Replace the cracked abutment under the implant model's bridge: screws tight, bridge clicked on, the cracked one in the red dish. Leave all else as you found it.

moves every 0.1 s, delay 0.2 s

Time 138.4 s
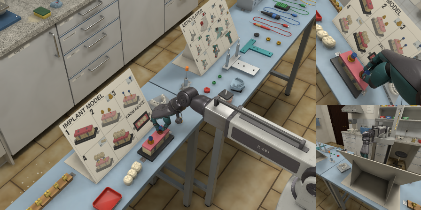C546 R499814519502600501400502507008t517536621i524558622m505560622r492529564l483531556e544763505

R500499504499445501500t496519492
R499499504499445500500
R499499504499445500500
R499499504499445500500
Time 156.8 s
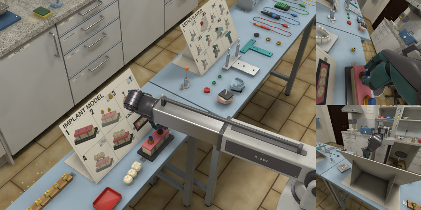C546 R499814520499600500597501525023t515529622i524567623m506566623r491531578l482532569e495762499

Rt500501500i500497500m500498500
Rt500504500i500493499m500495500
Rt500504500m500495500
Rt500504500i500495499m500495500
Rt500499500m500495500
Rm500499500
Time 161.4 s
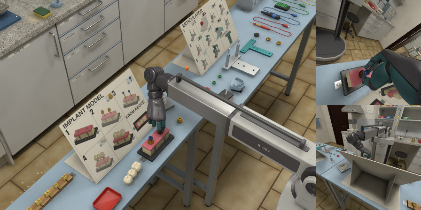C546 R499813520500600500509500400023t516529621i523567623m506568623r491529571l483531562e511762532

R501500501500543500500i500499500r500501503l500501506
R501500501500553501500r500501503l500501504
R500500500500555501500r500501503
R500500500499555501500l500501502
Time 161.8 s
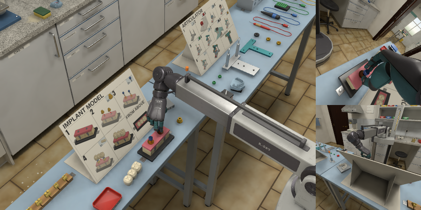C546 R499814521501600501457501410023t516529621i524567623m507567623r492531576l482531569e525762530

R500500500500555501500
R500500500500555501500
R500500500500555501500
R500500500501556501500
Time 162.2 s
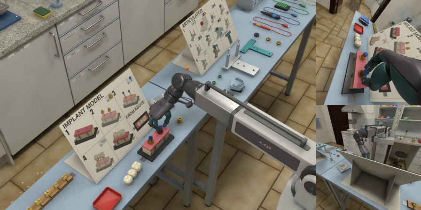C546 R499814520501600499404501471023t516529621i523566623m507567623r492532578l482532570e541762515

R500500500501555500500
R500499500501555500500
R499499500502554500500
R499500500502554500500
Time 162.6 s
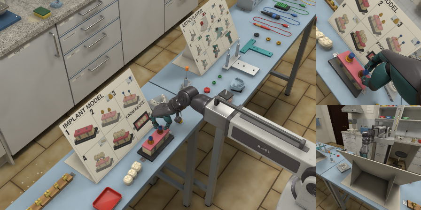C546 R499814520501600498415502552023t516529621i523566623m507567623r492532578l482532570e544762495

R499500500501555500500
R499499501501555500500
R499499501501555499500
R499500501501555498500
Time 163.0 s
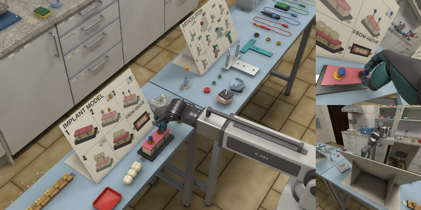C546 R499814520499600498479502598023t516529621i523566623m507567623r492532578l482532570e530762483

R499500501501556498500
R499500501500556499500
R499500501500555499500
R499500501499555498500
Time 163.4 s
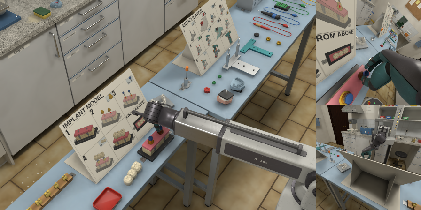C546 R499814520498600500559501581023t516529621i523566623m507567623r492532578l482532570e509762486

R499500501499551499500
R500499501499532499500
hold
hold
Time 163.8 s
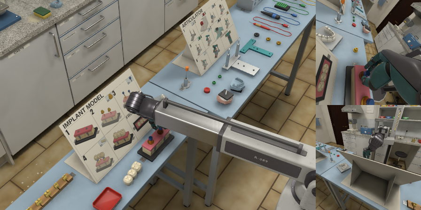C546 R499814520499600501597501526023t516529621i523566623m507567623r492532578l482532570e495762498

Rm500499500
Rt499503500i500496500m500496500
hold
Rt499503501i500496500m500496501
Rt500503500i500496499m500496500
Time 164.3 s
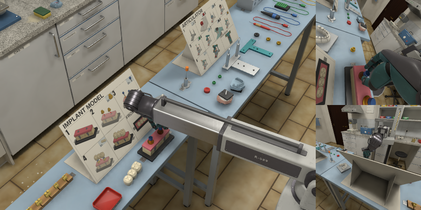C546 R499814520499600500597501525019t515530621i523564623m507564623r492532578l482532570e495762499

R500500501t500498500i500496499m500495500
Rt500498500
Ri501500500m499500500
Ri500501500
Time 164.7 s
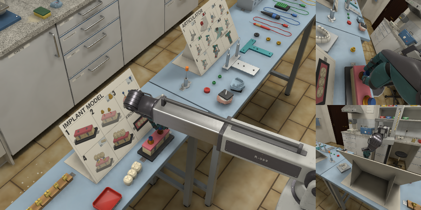C546 R499814520500600500597501525015t515529622i524559622m506560623r492532578l482532570e495762499

Rm500500499
hold
Rt500502500i500503501
Rt501510497i500501500m500495498r500499498l501500499
Rt502518494i499496499m499491497r500499496l501499497
Rt502519493i499493498m499490496l502499496
Rt501514495i499497499m499492497r500499496l502499496
R500500501500497500500t501514494i500497499m500491496r500499496l502499496
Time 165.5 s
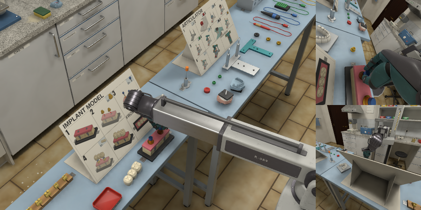C546 R499814520500600500597501525011t516534621i523559622m506559623r492531576l483531567e495762499

R500499501500478500500t501515494r500499496l501499496
R501499501500457500500t501516494i499496499m500489495r500499496l501499496
R501499501501447500500t501517494i499496499r500499496
R501499501501446500500t500519493i499495499m499488495r500499496l500500498
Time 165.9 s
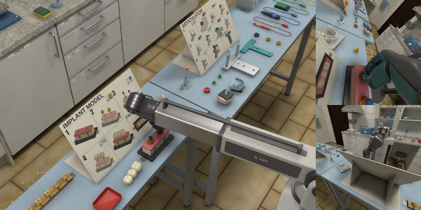C546 R499814520500600499583501555010t516534621i523558622m506559623r492529572l484530562e500762492

R501499501500445501500t500521492r500499496l500500498
R501499501500445501500i499494499r500499496
R501499502501445501500t498520491r500500496l500501499
R501499502501446501500
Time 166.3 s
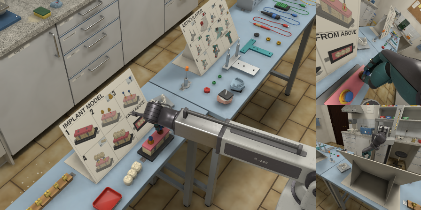C546 R499814520501600499515501599009t518534622i523559622m506558623r492528568l484530559e520762482

R501499502500445501500
R502499502500445501500t497520492r500500497l500501499
R502499502500446502500
R502499503500446501500
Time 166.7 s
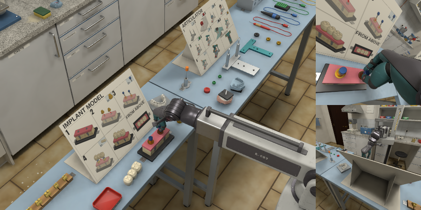C546 R499814520502600500438502578009t518534621i523558622m506558623r492528565l483531557e539762488

R501499503500446501500t496519492
R501499503499445501500
R501498504499445501500
R501498504499445501500t495518492i499493498
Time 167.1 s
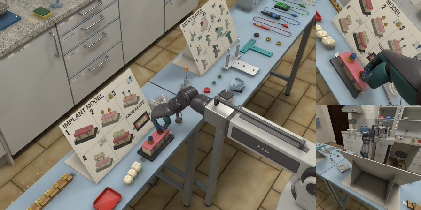C546 R499814520502600501400501507009t518535621i523559622m506559623r492528564l483531556e544762505

R500498503498445500500
R500499503498445500500t495517492m499487493
R500499503499445500500
R499499503499445499500
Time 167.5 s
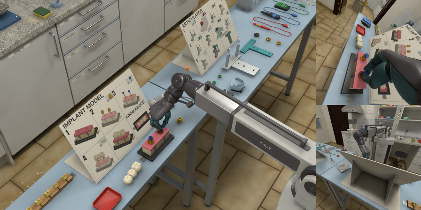C546 R499813520500600501427501431009t515535621i523559622m506560623r492528564l483531556e534762524

R499499502499446498500
R499499502499449499500t500517493i499495498m500485493
R499499502499468499500
hold
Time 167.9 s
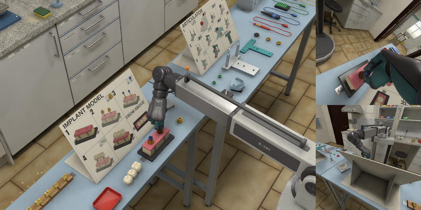C546 R499813520499600501499501400009t513535621i523557622m505560623r492528564l483531556e515761532

hold
hold
R500501501t501516494i499496499m501485493
R500503501t501512496i499497499m501489495
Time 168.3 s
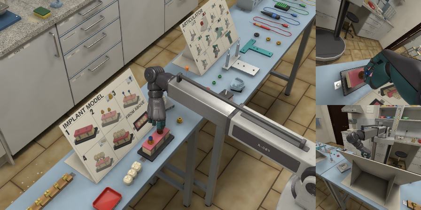C546 R499813520500600500509500400009t513535621i523557621m504560623r492528564l483531556e511762532

Rt500504499i500499500m500496499
Rt499500500i500501500m499500500r500500501
Rm499501500r500500501
Rt500500499i500501500r500500499
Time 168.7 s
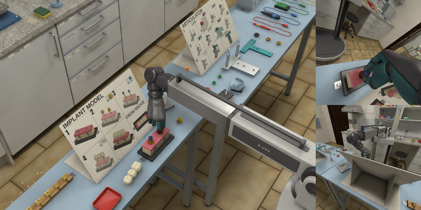C546 R499813520500600500508500400011t513534622i523558622m505561623r492528564l483531556e511762532

Rt500499499i500501500m500501499r500500499
Rt500497499i500503500m500503499
Rt501492500i500510500m500508499r500500503l500499504
Rt501493501i500512501m501508500r500499505l500500504
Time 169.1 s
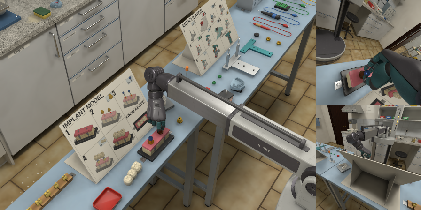C546 R499814520500600500508500400015t513532621i523560622m504564623r492528564l483531556e511762532

Rt502495501m501504500r499502508l500500506
R500500500500503500500i501503501r499501506l500500506
R500500500500522500500m501500500r499503507l500501509
R501500501500542500500i500498500
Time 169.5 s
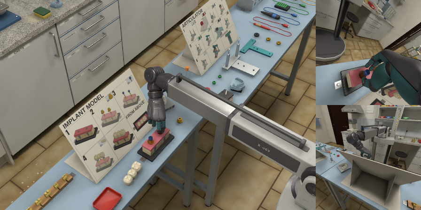C546 R499814520500600500507500400031t515525622i523572623m505570623r492529572l483531563e512762532

R501500501500551500500r500501503l500502505
R501500500500553501500l500501502
R500501500500553501500l500501502
R500501500500554501500
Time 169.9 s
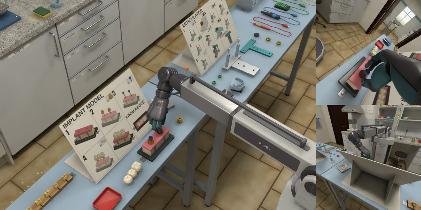C546 R499814520501600501441501419031t515525622i523570623m506570623r491531578l482532569e529762528

R500500500500554501500
R500500500501550501500l500500501
R500501500501533501500
R499503500501515501500
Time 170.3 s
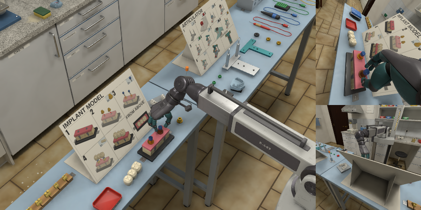C546 R499814520502600499401501486031t515525622i523570623m506570623r491531578l482532570e543763512

R499507501501508501500
R500509501500508501500
R500508500500507500500
R500505500500505500500
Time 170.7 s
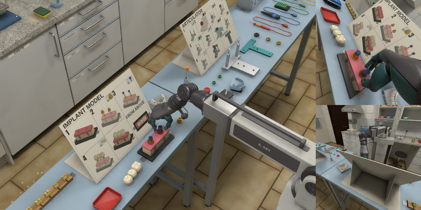C546 R499817520500600500400500504031t515525622i523570623m506570623r491531578l482532570e545765507

hold
hold
hold
Rt500503500i500498500m500497500
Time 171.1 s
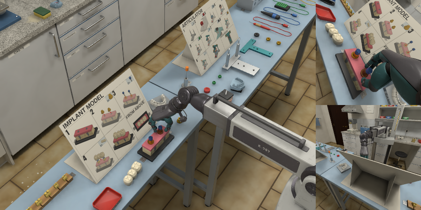C546 R499818520500600500400500509030t515525622i523570623m506570623r491531578l482532570e545766506

Rt500505500i500496500m500496500
Rm500496500
Rt500504500i500496500m500496500
Rt500504500i500496500m500496500
Rt500504500i500496500m500496500
R500501501t500504500i500496499m500496500
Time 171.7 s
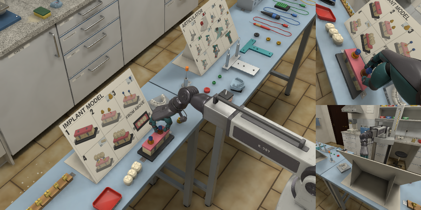C546 R499818520500600500400500509020t515530622i523565623m506565623r491531578l482532570e545766506

Rt500504500i500496499m500496500
Rt500499500i500501500m500496500
Rt500504498i500499500m500499499r500500499
Rt501511496i499496499m500496498r500499497l501500498
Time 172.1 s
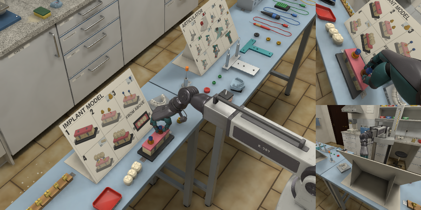C546 R499818520500600500400500509014t515533622i524562622m506561623r491531578l482532570e545766506

Rt501513495i499495499r500499496l501499496
Rt501511496i499495499m500494497r500499496l502499496
Rr500499496l502499496
Rt501510497i499494499r500499496l501499496
